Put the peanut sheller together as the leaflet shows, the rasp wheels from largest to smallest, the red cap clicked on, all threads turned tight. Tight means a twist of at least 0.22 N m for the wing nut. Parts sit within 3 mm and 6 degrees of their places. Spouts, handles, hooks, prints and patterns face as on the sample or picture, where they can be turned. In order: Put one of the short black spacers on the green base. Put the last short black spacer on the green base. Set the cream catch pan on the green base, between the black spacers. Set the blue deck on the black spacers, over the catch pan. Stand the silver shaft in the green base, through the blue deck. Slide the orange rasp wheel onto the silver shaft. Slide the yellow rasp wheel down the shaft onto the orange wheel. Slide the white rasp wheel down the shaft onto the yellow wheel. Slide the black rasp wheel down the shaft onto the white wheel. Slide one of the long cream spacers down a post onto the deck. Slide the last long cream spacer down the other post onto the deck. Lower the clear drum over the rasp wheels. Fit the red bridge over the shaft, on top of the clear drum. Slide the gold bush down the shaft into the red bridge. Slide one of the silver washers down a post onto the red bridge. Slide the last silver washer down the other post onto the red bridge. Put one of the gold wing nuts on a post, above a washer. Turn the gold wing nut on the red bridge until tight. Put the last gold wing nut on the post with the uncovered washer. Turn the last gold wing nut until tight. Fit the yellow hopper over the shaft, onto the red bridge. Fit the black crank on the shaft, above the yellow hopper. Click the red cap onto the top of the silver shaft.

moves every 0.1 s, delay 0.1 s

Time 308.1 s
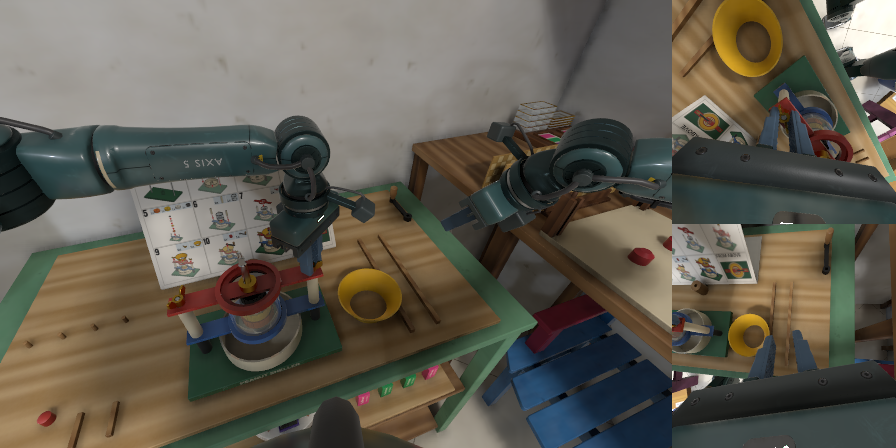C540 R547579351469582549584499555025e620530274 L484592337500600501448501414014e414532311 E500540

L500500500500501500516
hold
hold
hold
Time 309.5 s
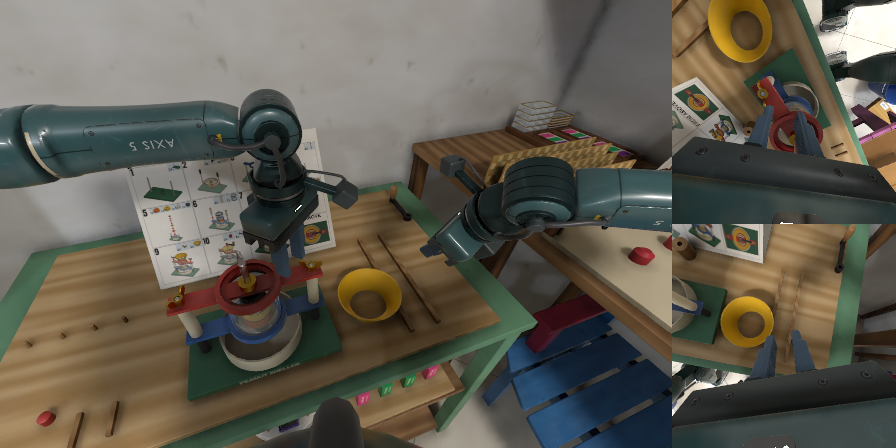C540 R537589344481585550572477566022e613528284 L476583328500600501460501408030e404527306 E500540

R477522484503491486500 L460508464499482500500e459501471
R477522484502490486500 L458509467499482501500
R477522483502490485500 L456511471499482501500
R476521483502491485500 L454514476499482500500
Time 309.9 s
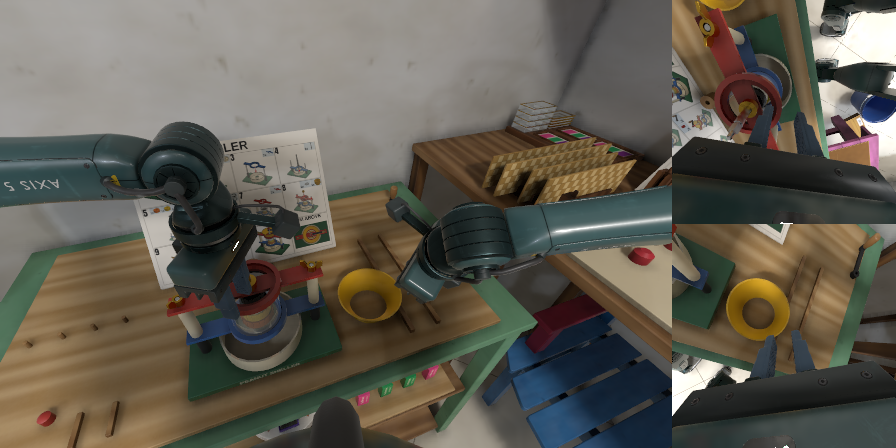C540 R525599336494585552552459575022e597529300 L456586311500600501489501401030e382529289 E500540

R476521483501491485500e454503527 L452517482499482500500
R477521484500491485500e453504523 L451518486500482500500
R480519486500492487500e456506518 L451520488500483500500e472512445
R482516487500492489500 L452520489500483501500
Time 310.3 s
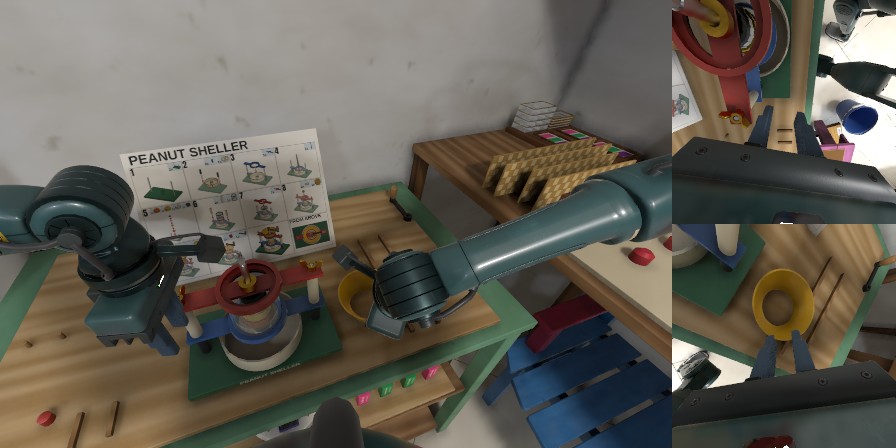C540 R515608329506585553531448580022e577531310 L435593303500600501517501401030e366535266 E500540

R486513490500494491500 L451519490500483501500
R490510492500496493500 L451520490499483500500
R495505496 L451520490500483500500
L451520490500483501500
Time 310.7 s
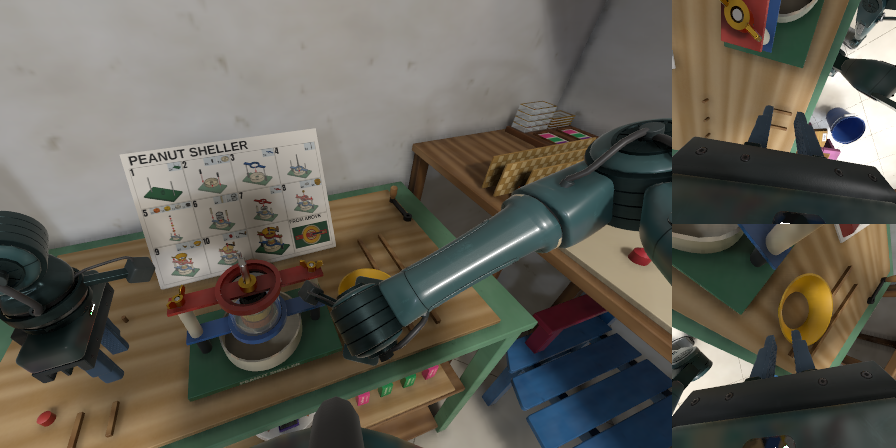C540 R509614325512583554518445581022e567534313 L414603298500600500541500409030e361539243 E500540

R500500500 L451520490500483501500
L451520491500483501500
L454518491500484500500e504502469
L459516491500486500500e504503476
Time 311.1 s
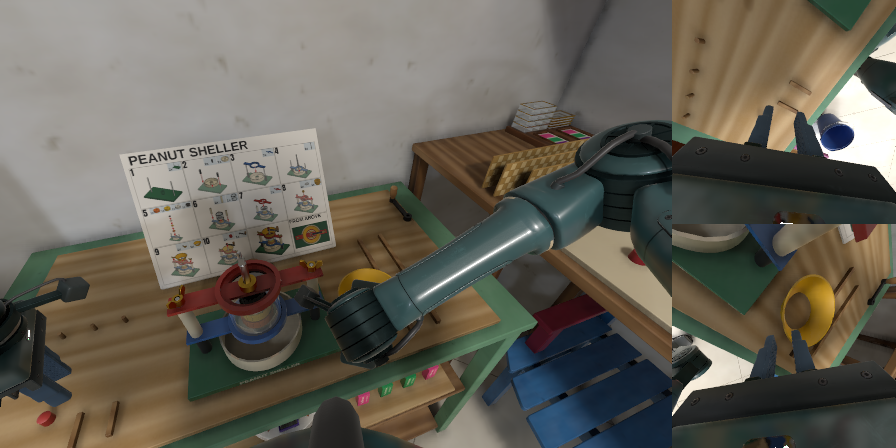C540 R509614325512583554518445581022e567534313 L392611294500600500563500422030e361540227 E500540

L469512494500489501500
L479508496500493501500
L490504498500496500500
hold
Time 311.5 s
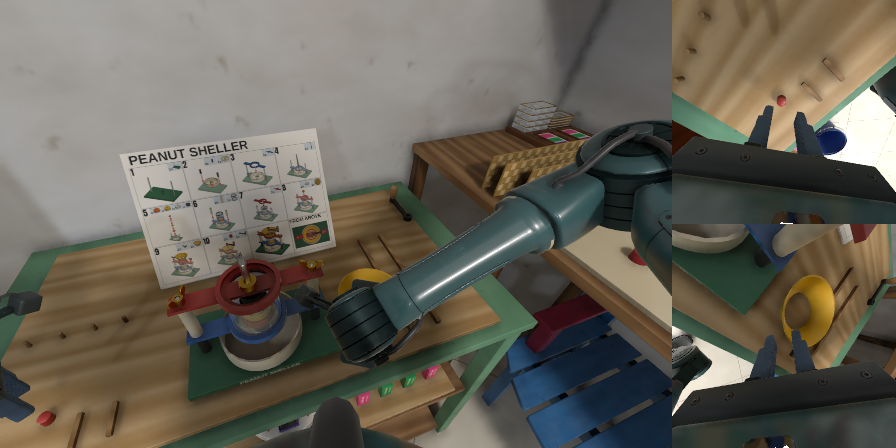C540 R509614325512583554518445581022e567534313 L380616291499600500574500432030e362540222 E500540

L500500500
hold
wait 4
R501505503
R502511507
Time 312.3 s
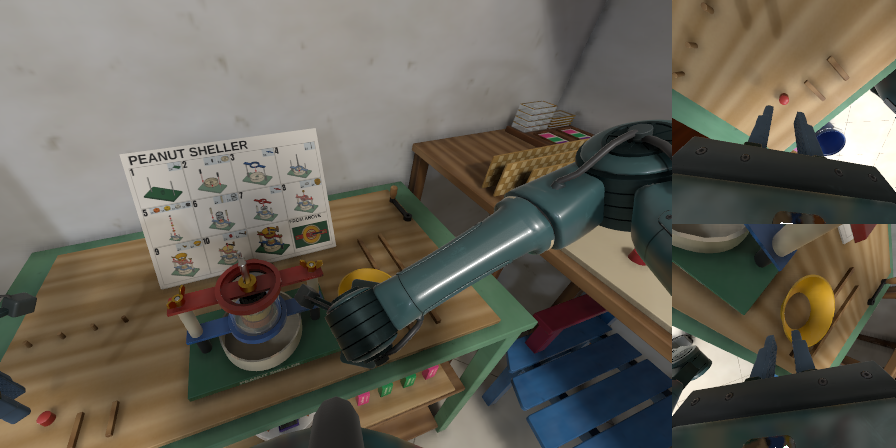C540 R509614325512583554518445581022e567534313 L380616291500600500574500433030e362540222 E500540

R503517511
R503519513
R502519512
R502516510
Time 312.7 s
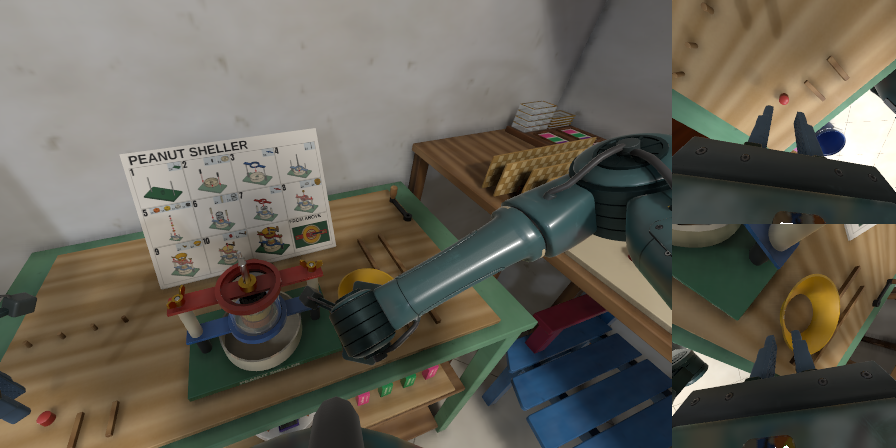C540 R511621330512584554518445581022e568539313 L380616291500600500574500433030e362540222 E500540

R501512507
R501509506
R501505503
hold
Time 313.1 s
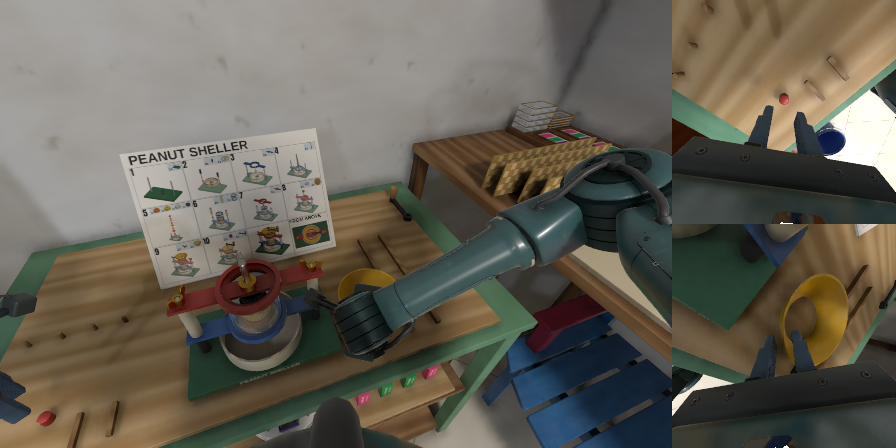C540 R511626333512583554518445581022e568541313 L380616291500600500574500433030e362540222 E500540

R500500500
hold
R500500500500500500497
hold
R500500500500500500497
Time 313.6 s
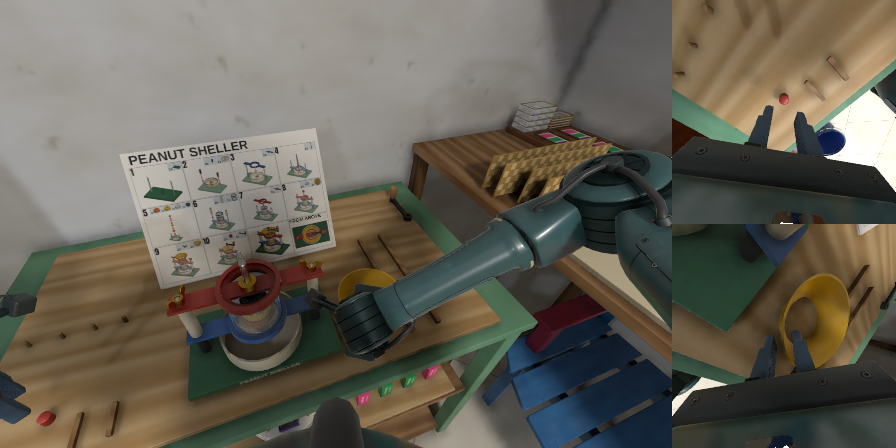C540 R511626333512583554518445581019e568541313 L380616291500600500574500433030e362540222 E500540

hold
R500500500500500500497
hold
R500500500500500500497
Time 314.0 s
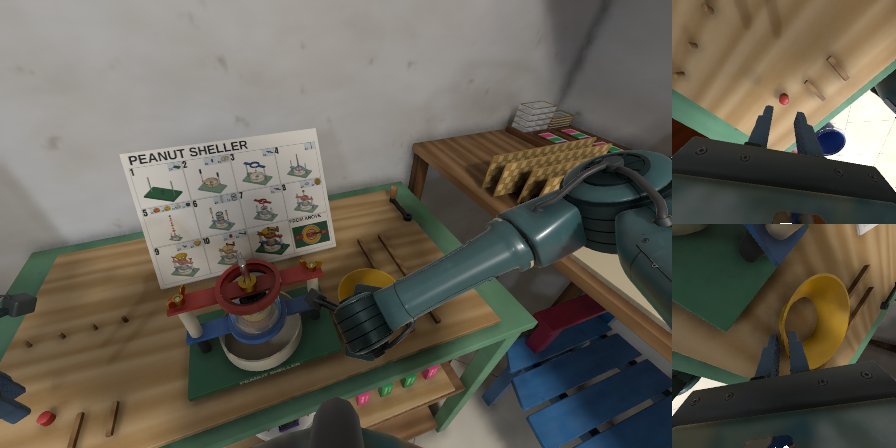C540 R511626333512583554518445581014e568541313 L380616291500600500574500433030e362540222 E500540

hold
R500500500500500500497
hold
R500500500500500500497
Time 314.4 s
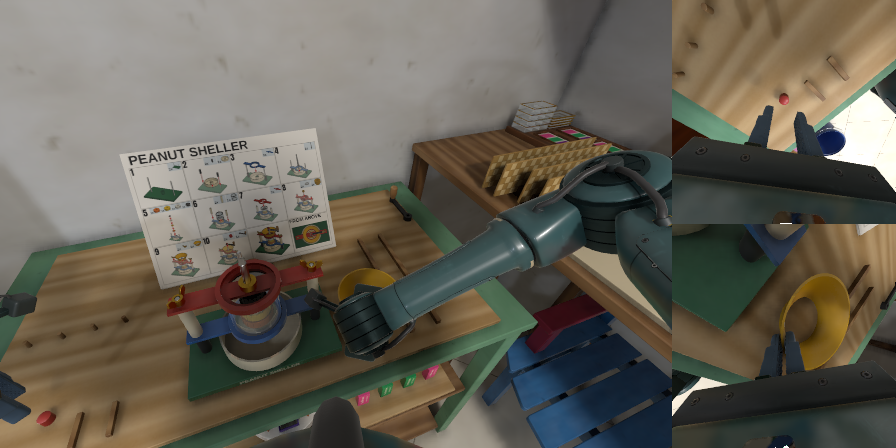C540 R511626333512583554518445581006e568541313 L380616291500600500574500433030e362540222 E500540

hold
hold
hold
R500493499
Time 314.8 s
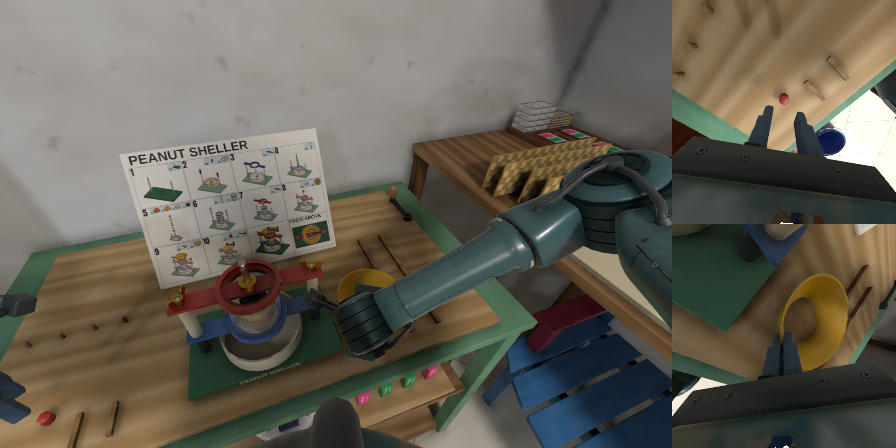C540 R511626333512583554518444581002e568541313 L380616291500600500574500433030e362540222 E500540

R500483499499499500507
R499470500499497500500e506477498
R498461499499494499500e508468497
R498452497499492500500e513464493
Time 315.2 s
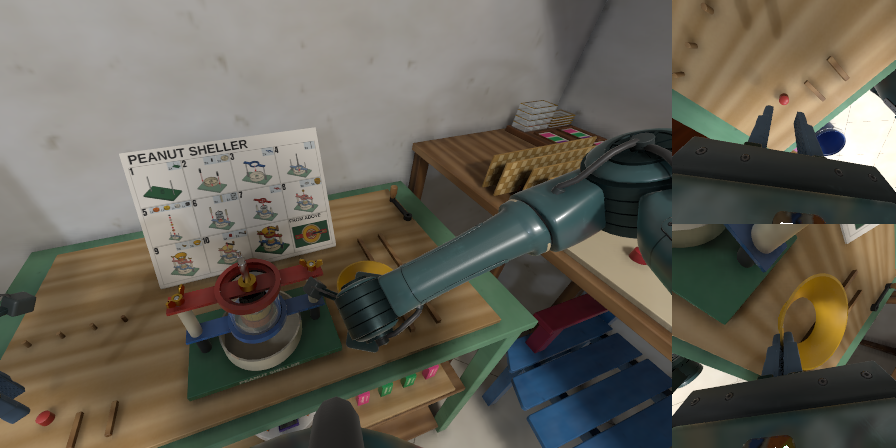C540 R511614332510584553514446583002e570532312 L380616291500600500574500433030e362540222 E500540

R498448496499490500500
R498448495499489500500
R497447495499489500500
R493448494499488500500
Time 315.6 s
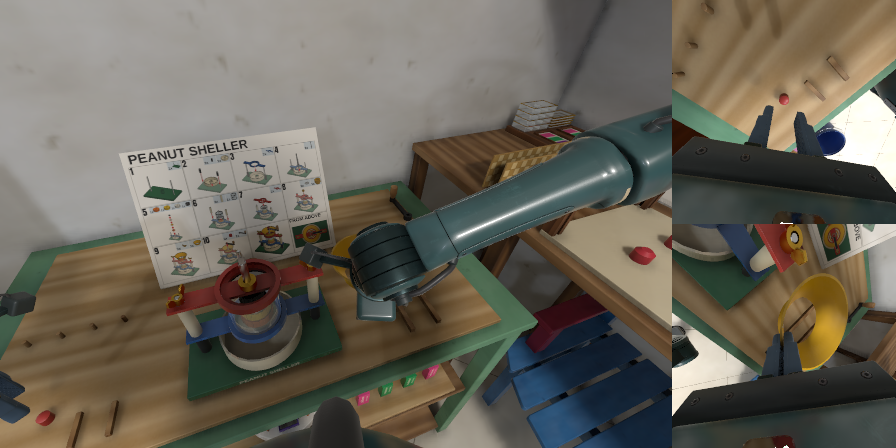C540 R510594330502585553503447585003e576520308 L380616291500600500574500433030e362540222 E500540

R487450493499487500500e508470487
R476455491500487500500e496474492
R466461490500487500500e485479497
R458471488500487500500e474486502
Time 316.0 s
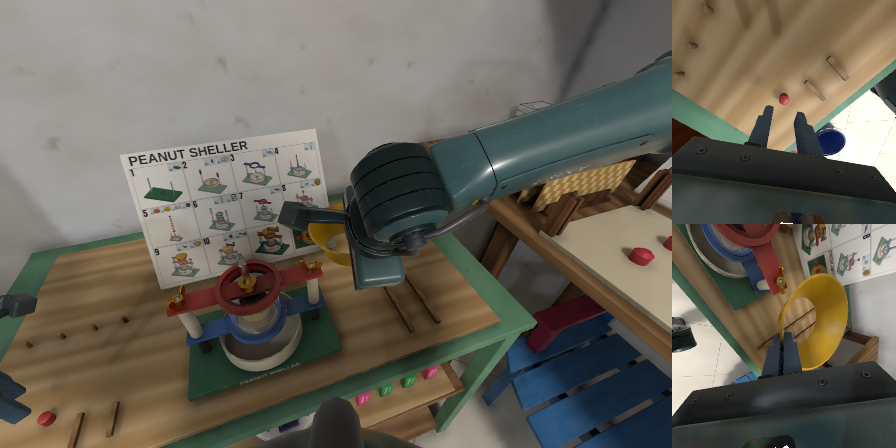C540 R500572326491585551484448584003e577506303 L380616291500600500574500433030e362540222 E500540

R452478487501487501500e467488504
R450483486502487501500e463490504
R450484486502488501500e462492503
R452488487502489501500e464495502
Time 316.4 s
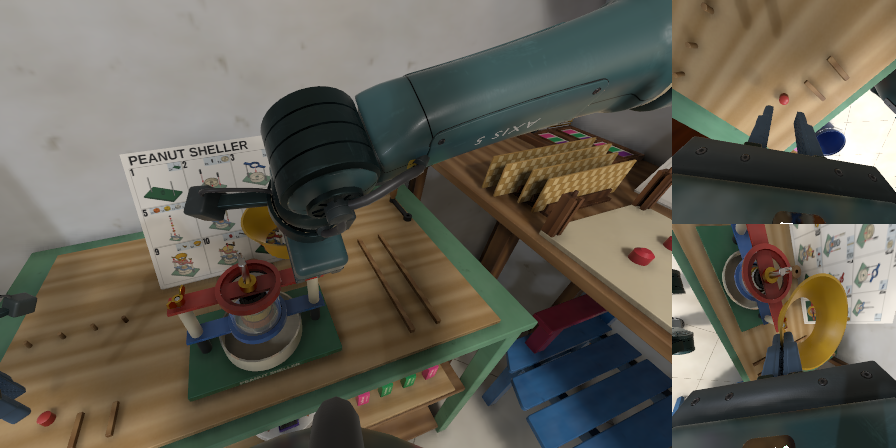C540 R479563320481584550469446578003e562502304 L380616291500600500574500433030e362540222 E500540

R457493489502490501500e468498501
R474503493501493501500
R491510497
R499509500
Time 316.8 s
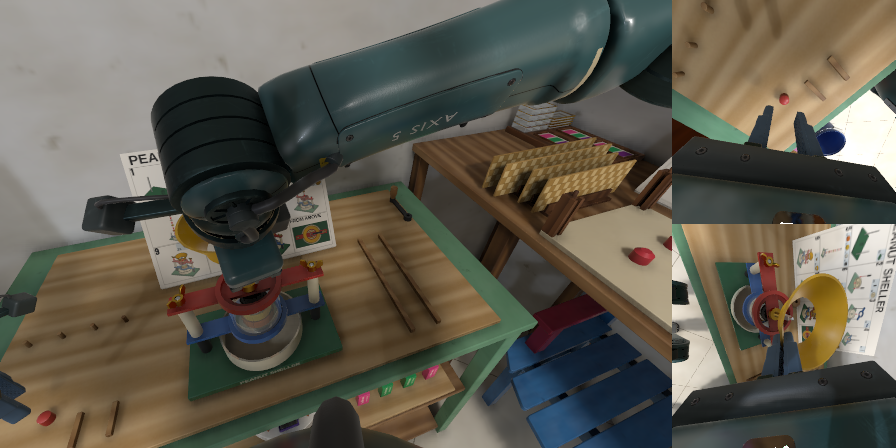C540 R467564317475583549461445574003e552502305 L380616291500600500574500433030e362540222 E500540

hold
hold
R501500500
hold
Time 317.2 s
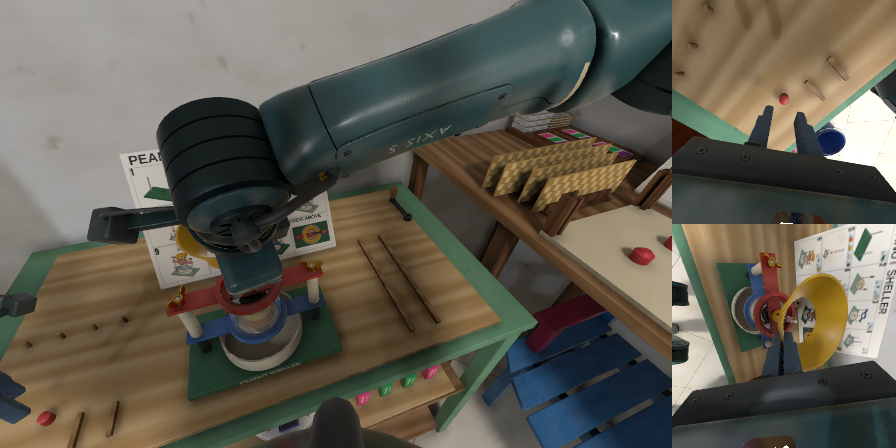C540 R467565317475583549461445574003e552503305 L380616291500600500574500433030e362540222 E500540

hold
R500500500
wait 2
R500507500501500501500
R500515500
R500525500
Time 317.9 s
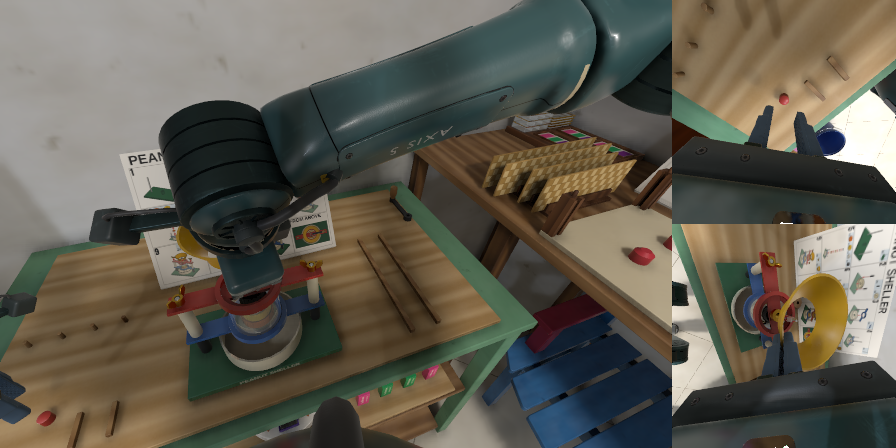C540 R467567317474583550462444574003e551504306 L380616291500600500574500433030e362540222 E500540

R500532500500500501500
R500534500
R500530500
R500522500
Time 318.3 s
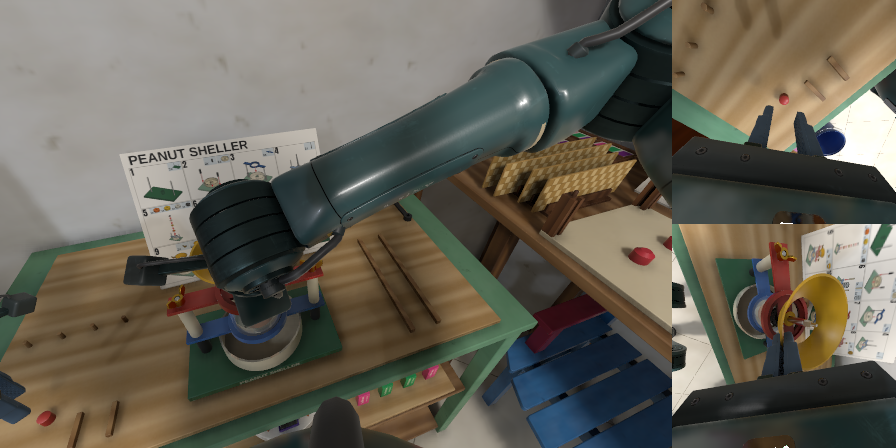C540 R467580317474583550462444574003e549511309 L380616291500600500574500433030e362540222 E500540

R500515500
R500509500
R500507500
hold
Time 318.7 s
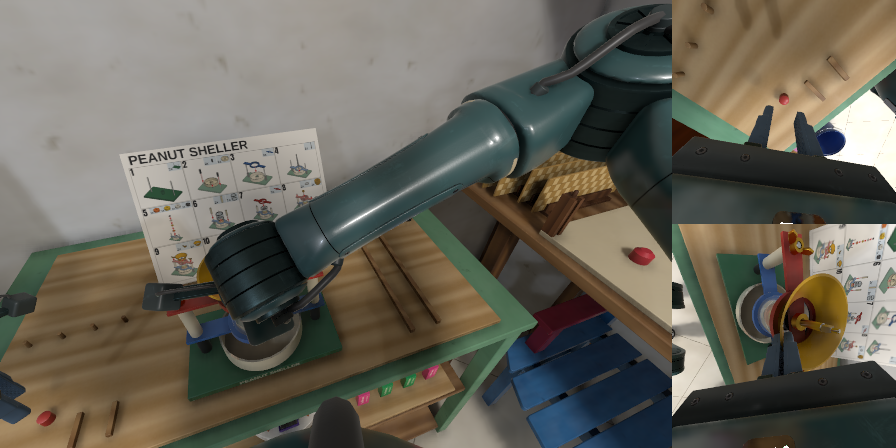C540 R467586317474583550462444574003e548514310 L380616291500600500574500433030e362540222 E500540

hold
R500501500500500500514
hold
hold
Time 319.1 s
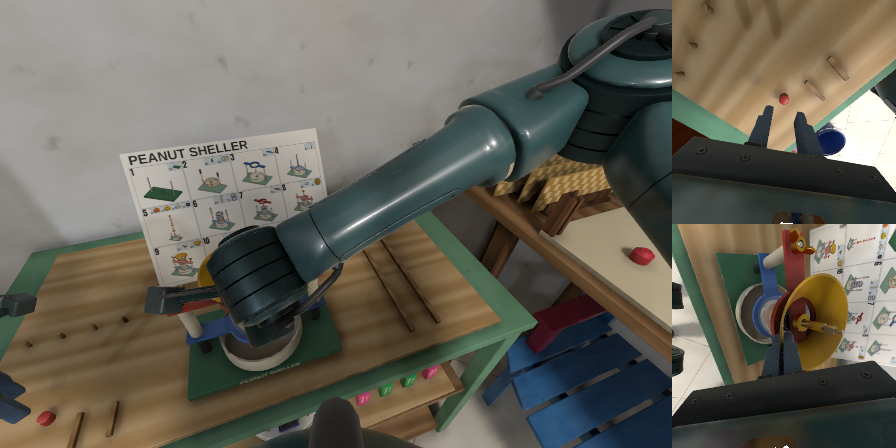C540 R467587317474582550462443573010e548514310 L380616291500600500574500433030e362540222 E500540

hold
hold
hold
R503493496
R505486492
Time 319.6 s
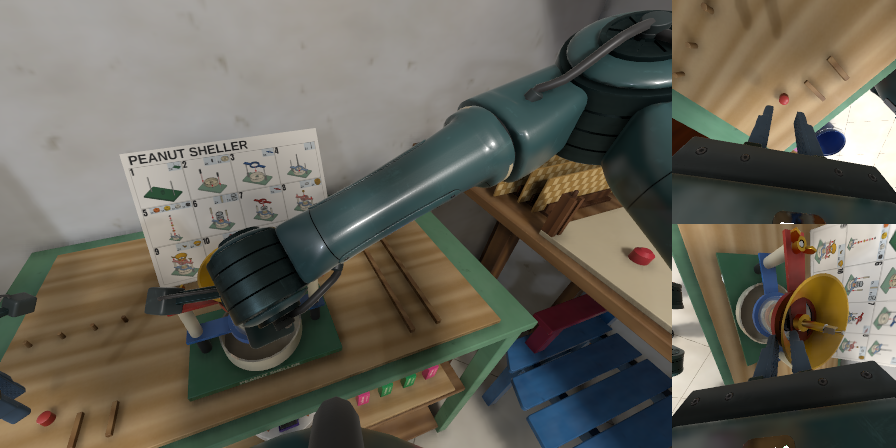C540 R467587317474582550462443573017e548513310 L380616291500600500574500433030e362540222 E500540

R510481491500502501500e510485495
R515481495499504502500
R522487506498508505500
R528495518498513507500
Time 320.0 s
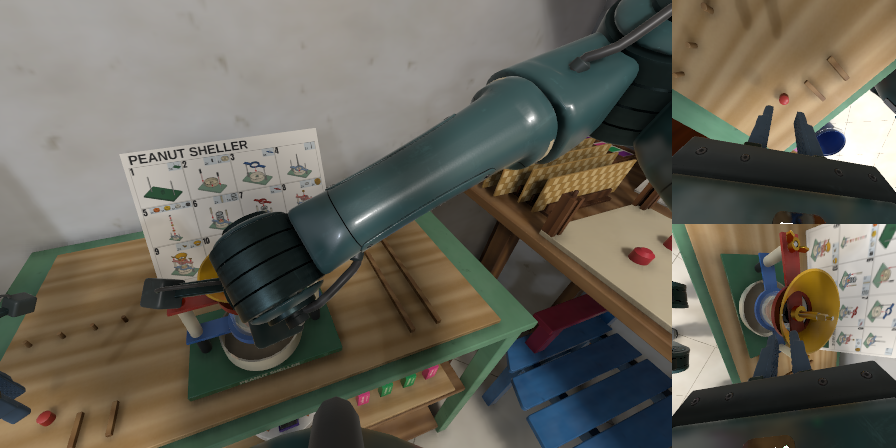C540 R472579315473582551467443575017e556509308 L380616291500600500574500433030e362540222 E500540

R531501525498515509500
R530503527497515509500
R529504530497515509500
R529506532498515509500
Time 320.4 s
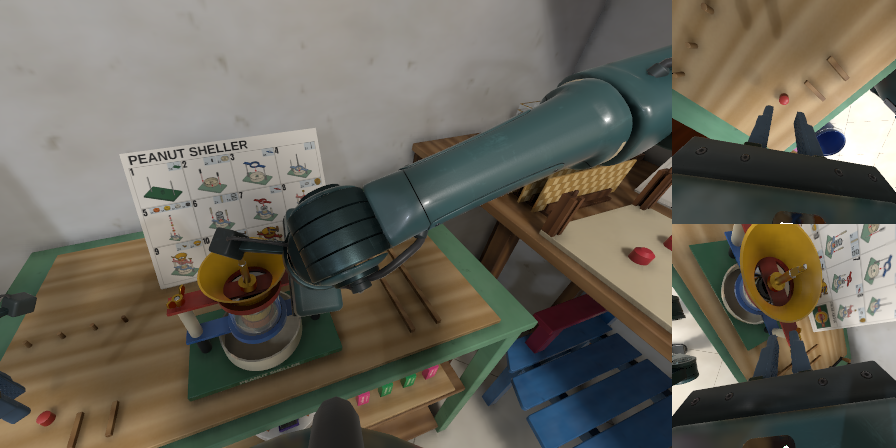C540 R485579325474581553492443582017e572514308 L380616291500600500574500433030e362540222 E500540

R529508534498515509500e531512494
R528509536498515510500
R527510537498515510500
R527511537497515510500
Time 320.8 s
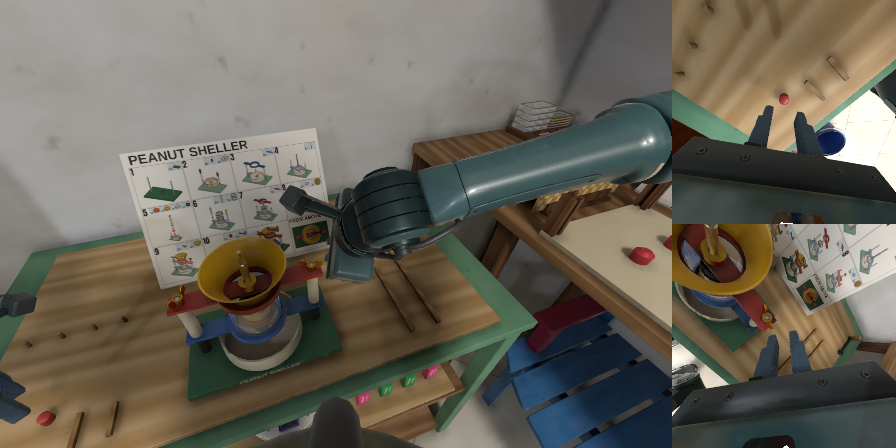C540 R498583340475579556519447583017e585521305 L380616291500600500574500433030e362540222 E500540

R527510537498515510500
R527510537498515510500
R527510537498514510500e514512494
R527510537498514510500
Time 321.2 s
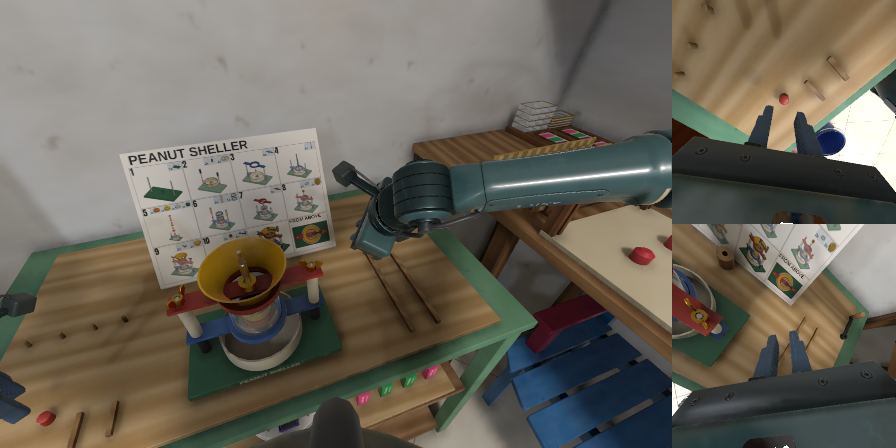C540 R510587356476577559545455577017e593528302 L380616291500600500574500433030e362540222 E500540

R527510537498514511500
R527510537498514511500
R527510537498514511500
R527510537498514511500
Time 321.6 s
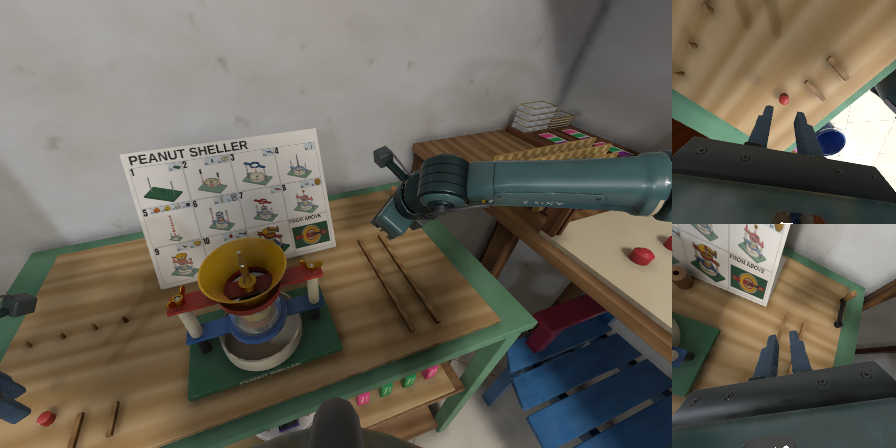C540 R522592373476575561567467567017e597534300 L380616291500600500574500433030e362540222 E500540

R527510537498514511500e501511500
R527510537499514511500e498509502 Le500501500
R527510537499514511500
R526511536498513511500
